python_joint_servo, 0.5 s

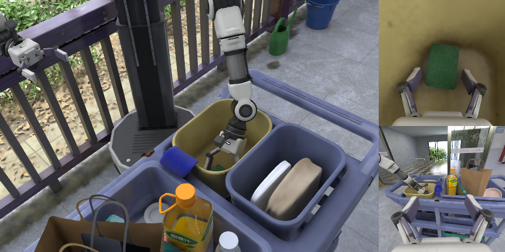R joints 122 17 117 112 -76 -1, 588 -152 1167, 60 80 -7, 80 -60 0, 96. L joints 83 12 51 83 -29 53, 733 295 832, 50 -36 -79, -63 -77 -5, 86. Torso joints 818. Camera 1373 235 1699, -70 -2 -71, 3 100 -6
right.servo_j([2.124, 0.303, 2.041, 1.947, -1.332, -0.009])
right.gripper.move(0.096)
left.servo_j([1.447, 0.211, 0.883, 1.445, -0.502, 0.933])
left.gripper.move(0.086)
torso.move(0.818)

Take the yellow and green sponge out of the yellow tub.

left.servo_j([1.443, 0.210, 0.878, 1.450, -0.500, 0.931])
